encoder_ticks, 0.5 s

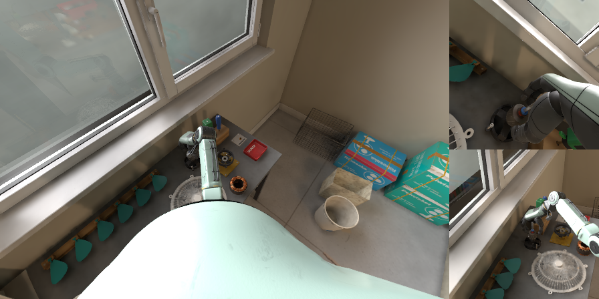R joints -1 18 83 25 -73 -43, 665 102 105, 0 0 -100, 74 67 0, 63, tips 20 15 149, 31 97 150, 8 97 150, -13 48 79. Torso joints 766. Base. Head -8 56. Camera 101 -9 935, 56 -7 -83, -13 -99 0
2042,2257,2989,2327,1218,1562,63,20,15,149,31,97,150,8,97,150,-13,48,79,766,0,0,2048,1962,2684

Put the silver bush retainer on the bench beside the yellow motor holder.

2042,2284,3112,2315,1079,1625,63,20,15,149,31,98,150,8,97,150,-13,49,79,766,0,0,2048,1961,2685
